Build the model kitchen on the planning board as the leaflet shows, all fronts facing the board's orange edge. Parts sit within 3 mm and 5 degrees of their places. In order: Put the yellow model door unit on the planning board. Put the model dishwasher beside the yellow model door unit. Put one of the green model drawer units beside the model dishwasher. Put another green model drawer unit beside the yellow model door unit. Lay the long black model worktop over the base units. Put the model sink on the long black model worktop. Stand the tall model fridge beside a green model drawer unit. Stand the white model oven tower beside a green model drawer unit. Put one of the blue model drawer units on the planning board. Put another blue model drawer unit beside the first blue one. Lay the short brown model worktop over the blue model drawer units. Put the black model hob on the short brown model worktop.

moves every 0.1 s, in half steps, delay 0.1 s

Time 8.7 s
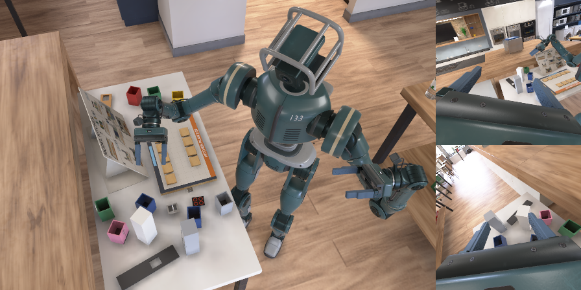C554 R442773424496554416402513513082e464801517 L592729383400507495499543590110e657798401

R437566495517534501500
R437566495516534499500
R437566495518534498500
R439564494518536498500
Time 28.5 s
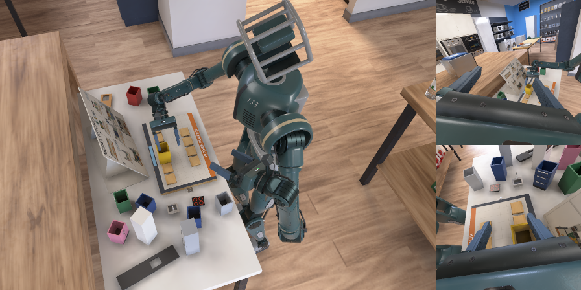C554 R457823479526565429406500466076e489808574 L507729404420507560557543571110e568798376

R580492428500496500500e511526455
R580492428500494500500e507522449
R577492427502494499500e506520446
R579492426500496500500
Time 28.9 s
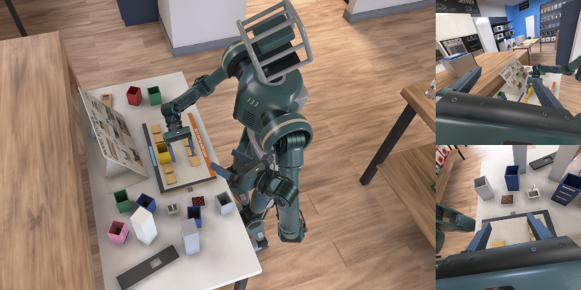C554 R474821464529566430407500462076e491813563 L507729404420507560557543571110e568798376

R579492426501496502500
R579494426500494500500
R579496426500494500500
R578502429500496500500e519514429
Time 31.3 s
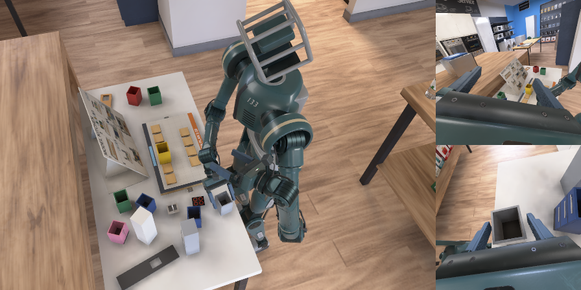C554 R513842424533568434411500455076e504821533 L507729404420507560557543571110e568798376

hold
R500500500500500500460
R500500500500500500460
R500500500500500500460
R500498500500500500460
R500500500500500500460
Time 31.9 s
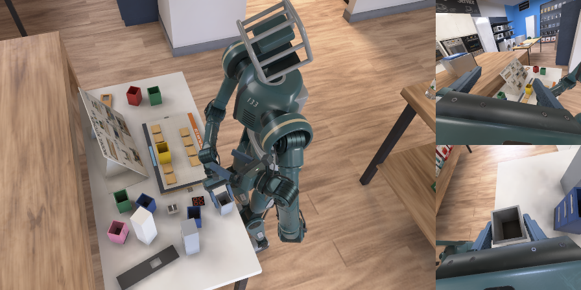C554 R513842424533568434411500455054e504821533 L507729404420507560557543571110e568798376

R500500500500500500490
R500484500500500500490
R500454500500500500490e497496490
R490426507e489494491
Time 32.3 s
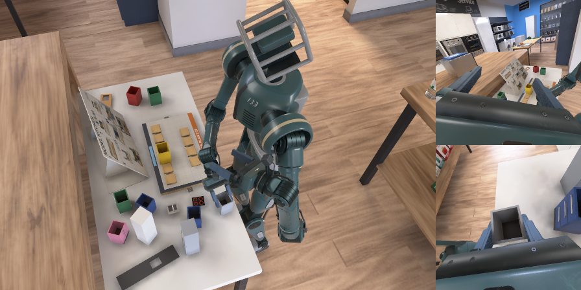C554 R513839424533568434411500455053e503820533 L507729404420507560557543571110e568798376

R476412523500502500500
R459424543
R442448561500504500500
R431470573
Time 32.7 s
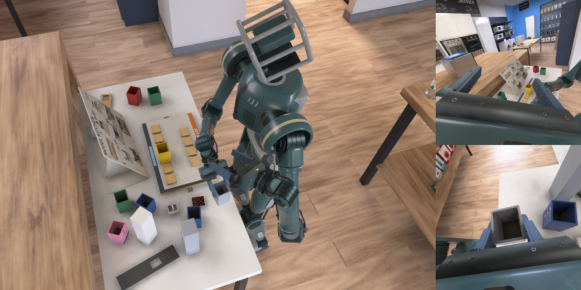C554 R507823431532568434410500456053e496818536 L507729404420507560557543571110e568798376

R428478576500504500500
R426480576500504500500e480490567
R426482576500504500500
R426482576500504500500
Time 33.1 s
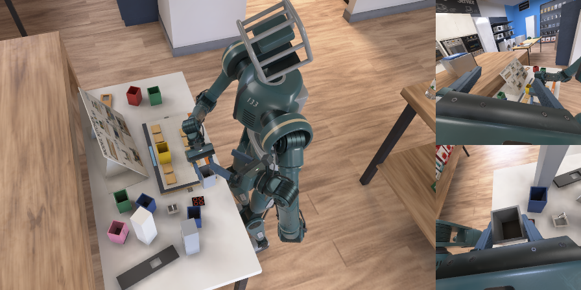C554 R493818445530568433409500459053e492816547 L507729404420507560557543571110e568798376

R426482576500504500500
R428482576500504500500
R426482576500504500500e489478556
R426482576500504500500e491478551
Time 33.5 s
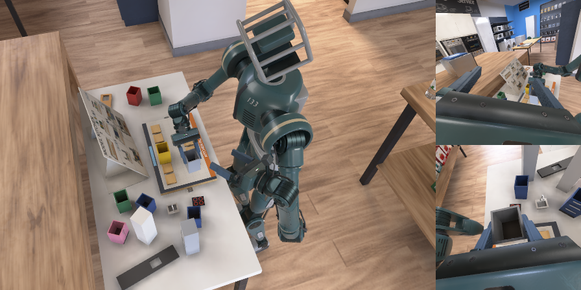C554 R475814464528567432408500462053e488811565 L507729404420507560557543571110e568798376

R426482576500504500500
R428480576500506500500
R426482576
R426482576500504500500
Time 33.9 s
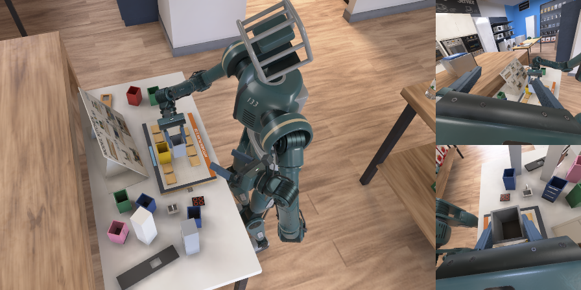C554 R462810479526567431406500465053e486806573 L507729404420507560557543571110e568798376

R428482576500504500500
R431492573500504500500e493480525
R434508568500504500500
R450532552500504500500
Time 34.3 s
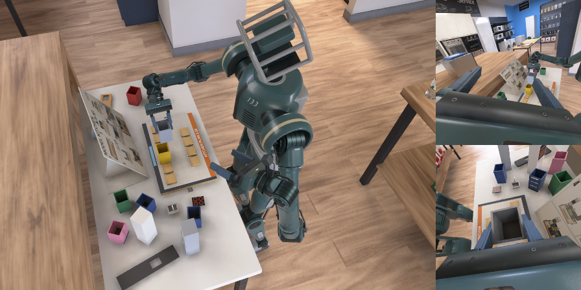C554 R444807497524567429405500468053e484800582 L507729404420507560557543571110e568798376

R472558530
R489574512503502501500
R497582503
R500574500
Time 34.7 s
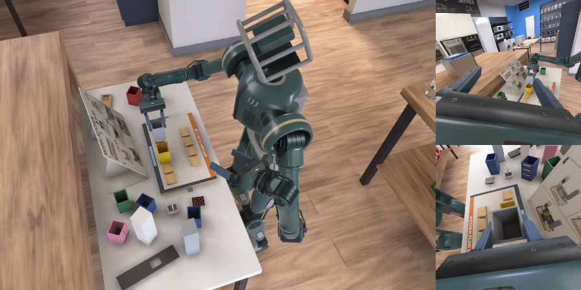C554 R439819503523567429405500469053e488802583 L507729404420507560557543571110e568798376

R502564499
R502544499
R500520500
hold
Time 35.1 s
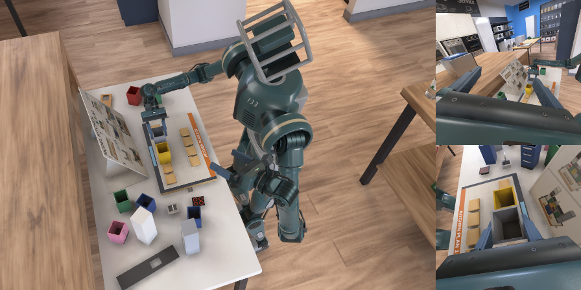C554 R439831503523567429405500469053e490804582 L507729404420507560557543571110e568798376

hold
R503508491
R507514483
R507518483
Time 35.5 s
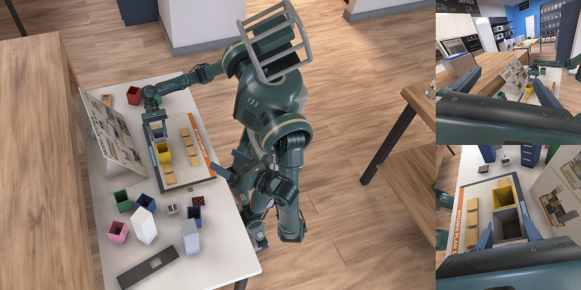C554 R439833501523567430405500469053e490805581 L507729404420507560557543571110e568798376

R505516490
R503518497e505510488
R500516500
R500510500
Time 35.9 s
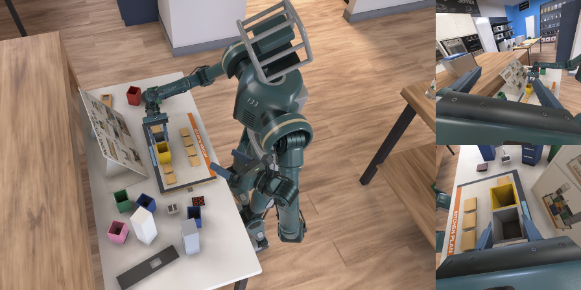C554 R440836500523567430405500469053e491806580 L507729404420507560557543571110e568798376

hold
hold
R500504500500498500515
hold
R500504500500500500500
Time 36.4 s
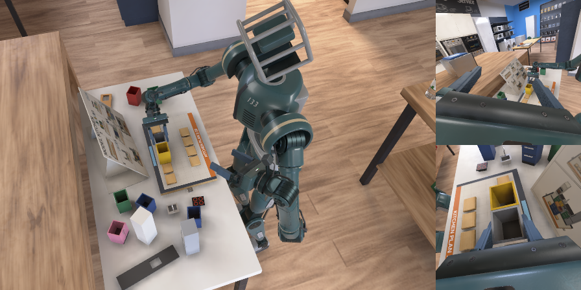C554 R440837500523567430405500469053e491807579 L507729404420507560557543571110e568798376

hold
hold
hold
hold
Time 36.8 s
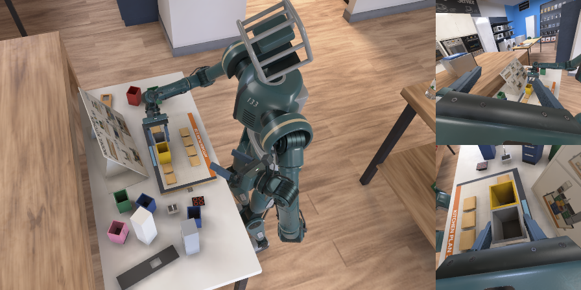C554 R440837500523567430405500469068e491807579 L507729404420507560557543571110e568798376

R500498500
R501496502
R496486508
R493474517
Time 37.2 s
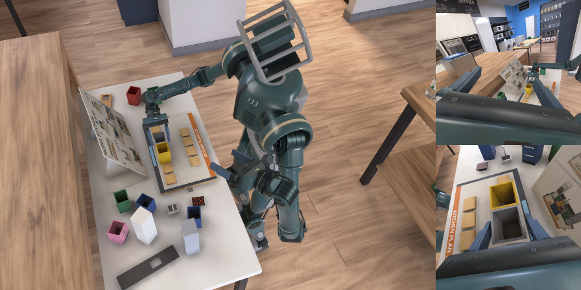C554 R440837500523567430405500469068e491807579 L507729404420507560557543571110e568798376

R491458524
R490450528
R490454526
R491464524
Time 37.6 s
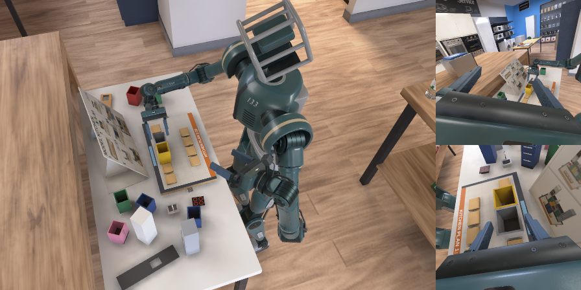C554 R438828505523567430405500469068e489802583 L507729404420507560557543571110e568798376

R495480512
hold
hold
R502500499
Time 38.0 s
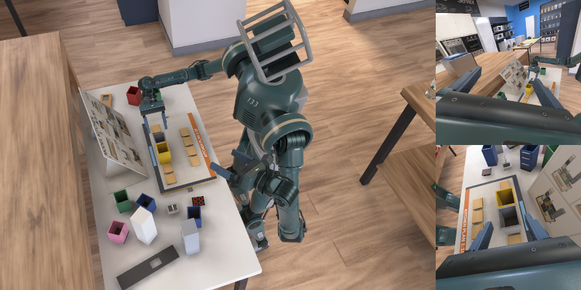C554 R437824508523567430405500469068e489801584 L507729404420507560557543571110e568798376

hold
R499500504500502500508
R497500518500510500500
R494502533500520500500
R493502549500530500500
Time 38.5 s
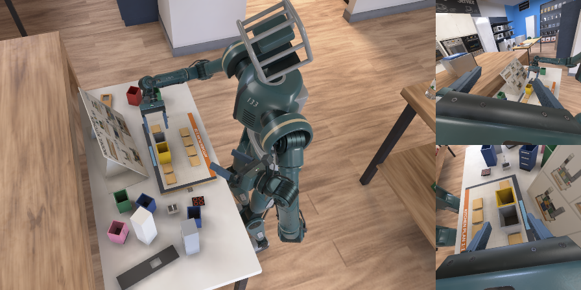C554 R437824509521567429404500472076e490801586 L507729404420507560557543571110e568798376

R491502557500534500500
R492502561500536500500e555492545
R492502561502536499500e556492543
R492502561502536499500e555488541
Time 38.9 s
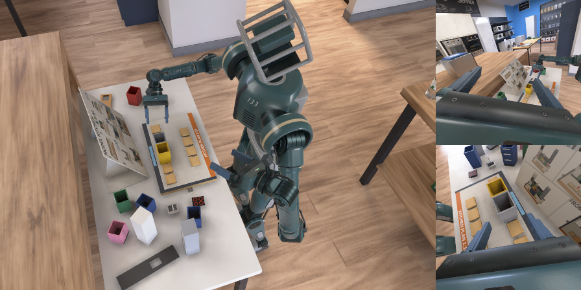C554 R435825522501567426400500499076e503799598 L507729404420507560557543570110e568798376

R491500562500536500500e556486537
R491502562501536502500e556488530
R491502564501538502500e556492524
R492502566500538500500
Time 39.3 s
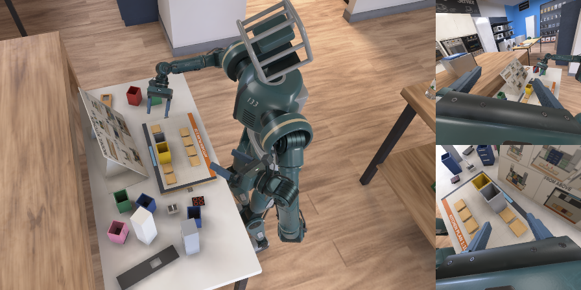C554 R434825536480567429404500526076e515796605 L507729404420507560557543570110e568798376

R492502566500536500500
R491502564500536500500
R491504564500536500500
R494504565500536500500
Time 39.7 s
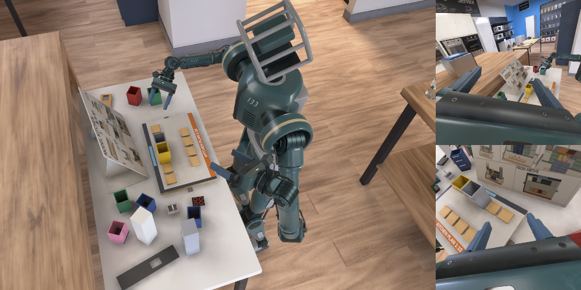C554 R432825550462567436414500552076e526796607 L507729404420507560557543571110e568798376

R494502567502536499500
R492502568502538499500
R492502566500538500500
R494502565501536502500
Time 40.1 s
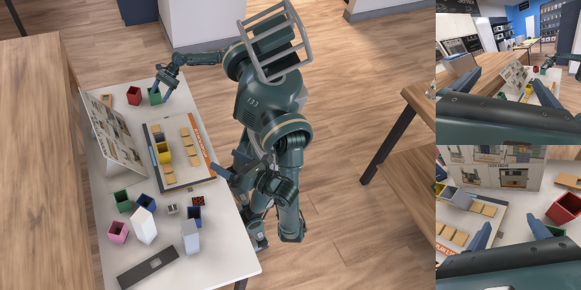C554 R430826564446567449432500573076e535797606 L507729404420507560557543571110e568798376

R494502567501536502500
R494502567500536500500
R496504564500536500500
R496502554500530500500
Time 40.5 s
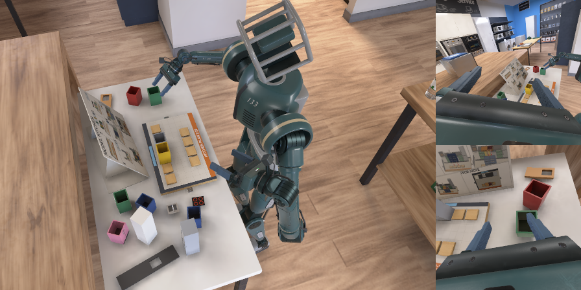C554 R429826577435567463451500587076e540798604 L507729404420507560557543571110e568798376

R498502540500522500500
R499502521
hold
hold
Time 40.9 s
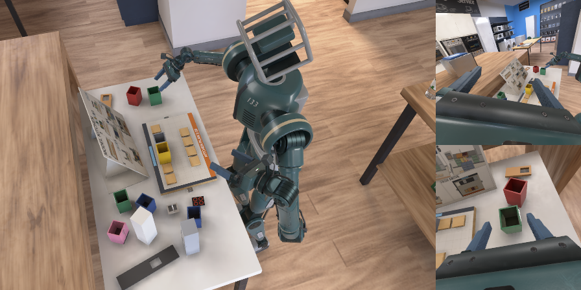C554 R429827586430567474466500594076e542799603 L507729404420507560557543571110e568798376

hold
hold
R486522494500502500500
R474544490
R470550486
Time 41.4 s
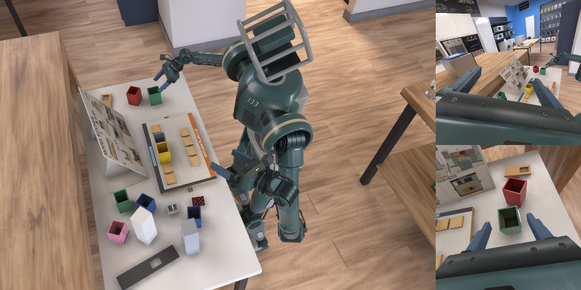C554 R426831585430567475466500594076e540801602 L507729404420507560557543571110e568798376

R475542489
R480532492498502501500
R486522494
R492512496500500500500
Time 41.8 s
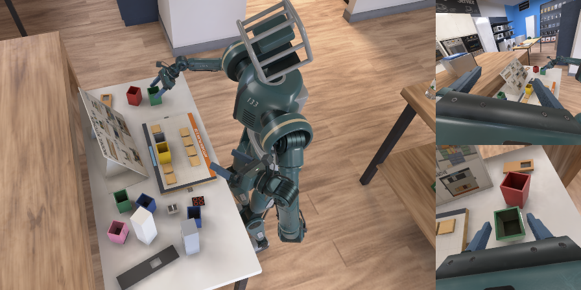C554 R421838583430567475467501594076e536804600 L507729404420507560557543571110e568798376

R497504499
hold
hold
R500500500500500500460
R500500500500500500460
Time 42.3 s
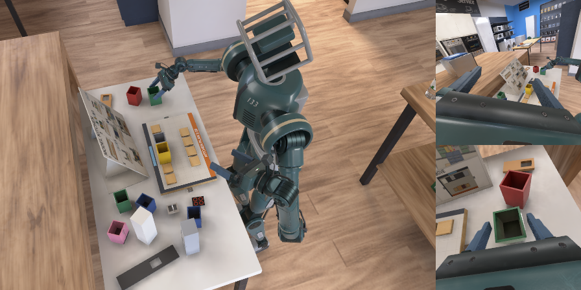C554 R421839583430567475467501594076e535804600 L507729404420507560557543571110e568798376

R500500500500500500460
R500500500500500500460
R500500500500500500460
R500500500500500500490
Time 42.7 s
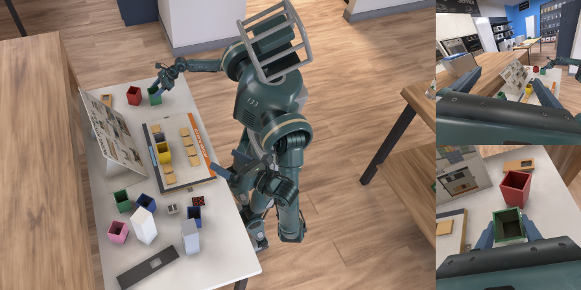C554 R421839583430567475467501594053e535804600 L507729404420507560557543571110e568798376

R500494500500500500490
R500466500500500500490
R497434499500502500500
R492412488500508500500
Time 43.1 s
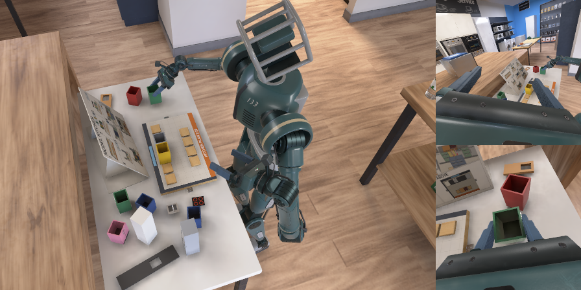C554 R421832583430567475467501594053e535802601 L507729404420507560557543571110e568798376

R483404474500518500500e467500502
R472420459500528500500e450512487
R465446450500536500500
R464472447500538500500
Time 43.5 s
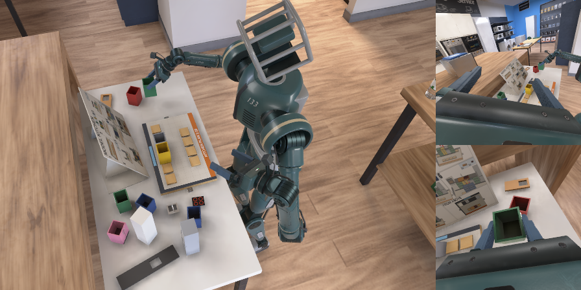C554 R417817576427567486482500598053e529803601 L507729404420507560557543571110e568798376

R466488446498538501500
R472498452498534501500
R476502457500528500500e445508474
R478504457500524500500e436448535
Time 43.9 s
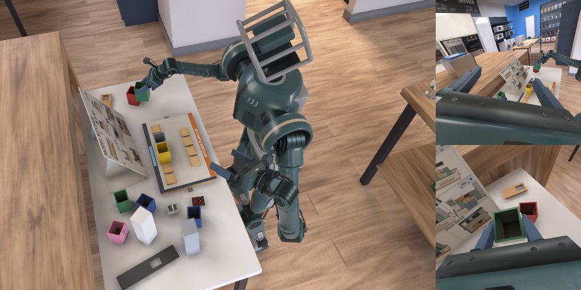C554 R409814564426567508511501599053e512809591 L507729404420507560557543571110e568798376

R484504457500524500500e419396574
R491510465497526499500e414386559
R495512466497528499500e415408523
R499510465499528498500e418432493
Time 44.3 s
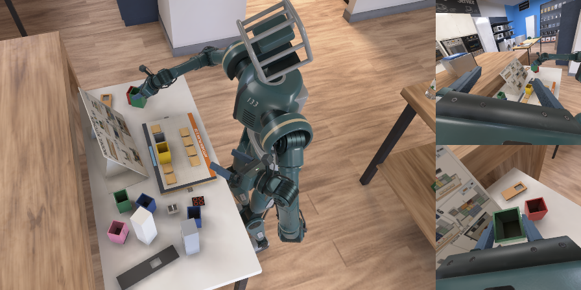C554 R406815556429567522530501595053e494788601 L507729404420507560557543571110e568798376

R502510461499530498500e426460471
R509510457499534498500e430482451
R517512448499536498500e433496435
R523510448499538498500e443508428
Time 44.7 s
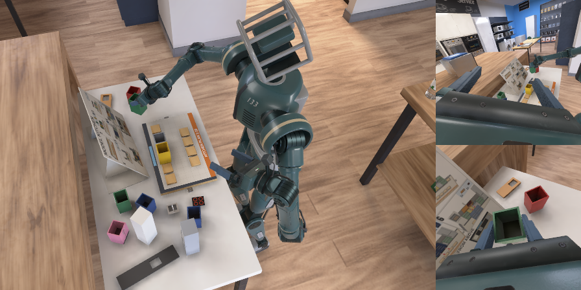C554 R408817549436567537550500587053e482783596 L507729404420507560557543571110e568798376

R531510448499540498500e450512424
R536508455500536500500e461510433
R535506459500528500500e462490447
R535508464499524498500e453452458
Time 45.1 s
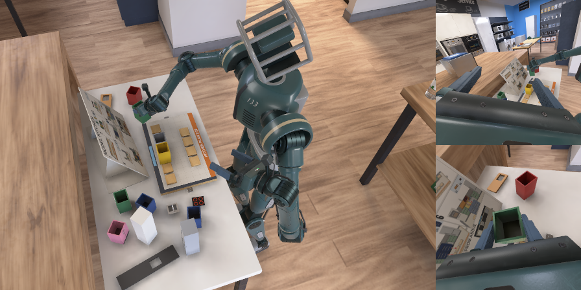C554 R414819539448567553572500570053e472785581 L507729404420507560557543571110e568798376

R537510465499526498500e439412455
R546512460499532498500e438402438
R554514458499538498500e451426419
R556518452499540498500e465452412
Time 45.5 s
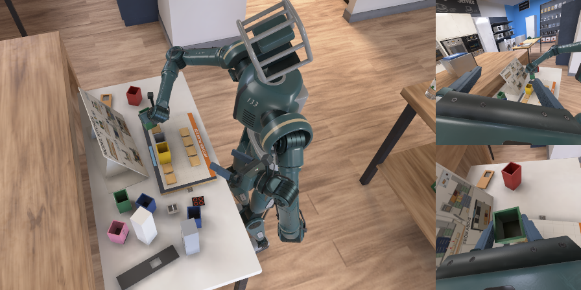C554 R424821529463567564587500550053e457767566 L507729404420507560557543571110e568798376

R552526458500536500500e479474421
R538536469500526500500e489494440
R523534480499516498500e497504463
R510518491
